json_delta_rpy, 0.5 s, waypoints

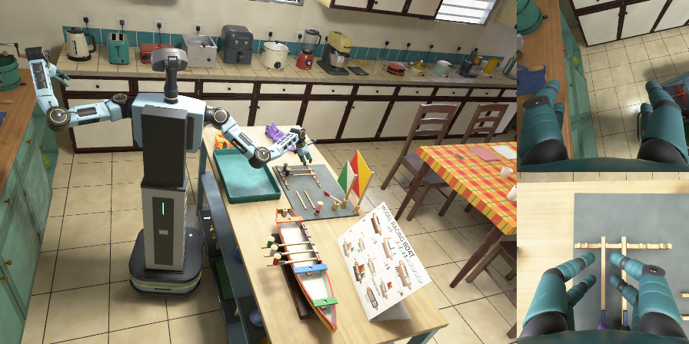R 202 -765 97, 11 -45 -88, -97 -26 1, 20, tips 18 -18 131, 19 18 131, -19 18 131, -19 -18 131. L 231 613 396, 62 10 -78, 7 -99 -7, 112, tips 19 66 131, 19 -66 131, -19 -66 131, -19 66 131. Base. Camera -1438 -245 1211, 79 -12 -60, -3 -99 16

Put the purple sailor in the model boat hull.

{"right": {"position": {"x": 0.4, "y": -1.2, "z": -45.3}, "rotation": {"roll": 26.4, "pitch": 6.2, "yaw": 0.5}, "thumb": {"thumb_x": 0.0, "thumb_y": -0.4, "thumb_z": 0.0}, "index": {"index_x": 0.0, "index_y": 0.5, "index_z": 0.0}, "middle": {"middle_x": 0.0, "middle_y": -0.1, "middle_z": 0.1}, "ring": {"ring_x": 0.0, "ring_y": 0.1, "ring_z": 0.0}}, "left": {"position": {"x": 0.1, "y": -0.2, "z": 0.1}}, "base": {"forward": 0.1, "left": 0.1, "turn_left": 0.0}}
